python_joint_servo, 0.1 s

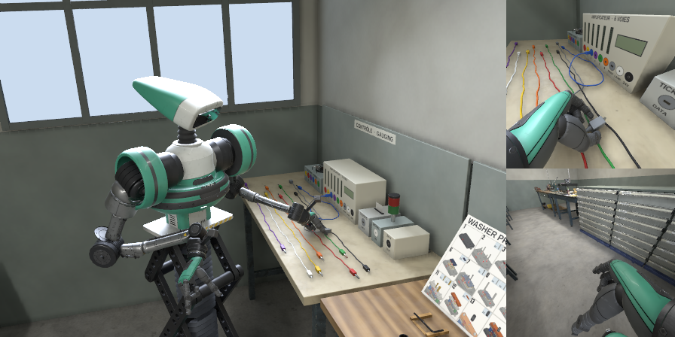R joints -29 18 -36 140 -56 -100 129, 277 -196 91, 60 0 -80, -1 -100 -1, 72, tips 15 -12 123, 15 106 124, 6 43 74, -10 40 66, -22 39 60. L joints -42 20 22 121 -23 -84 148, 191 559 15, 45 46 -77, 72 -70 0, 16, tips 15 -25 124, 15 -68 126, 6 -43 74, -10 -40 66, -22 -39 60. Torso joints 362. Base. Camera 1170 -859 850, -67 68 -30, 72 69 -5
right.servo_j([-0.501, 0.306, -0.627, 2.445, -0.974, -1.743, 2.251])
right.gripper.move(0.072)
right.move_thumb(0.015, -0.012, 0.123)
right.move_index(0.015, 0.106, 0.124)
right.move_middle(0.006, 0.043, 0.074)
right.move_ring(-0.010, 0.040, 0.066)
right.move_little(-0.022, 0.039, 0.060)
left.servo_j([-0.725, 0.344, 0.387, 2.103, -0.407, -1.467, 2.581])
left.gripper.move(0.016)
left.move_thumb(0.015, -0.025, 0.124)
left.move_index(0.015, -0.068, 0.126)
left.move_middle(0.006, -0.043, 0.074)
left.move_ring(-0.010, -0.040, 0.066)
left.move_little(-0.022, -0.039, 0.060)
torso.move(0.362)
base.move(0.000, 0.000, 0.000)

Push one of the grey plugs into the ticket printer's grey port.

right.servo_j([-0.500, 0.305, -0.626, 2.444, -0.972, -1.743, 2.250])
right.gripper.move(0.071)
right.move_index(0.016, 0.106, 0.124)
right.move_little(-0.021, 0.039, 0.060)
left.servo_j([-0.629, 0.317, 0.370, 2.065, -0.441, -1.579, 2.602])
left.move_thumb(0.014, -0.024, 0.124)
left.move_middle(0.006, -0.044, 0.074)
left.move_little(-0.021, -0.039, 0.060)
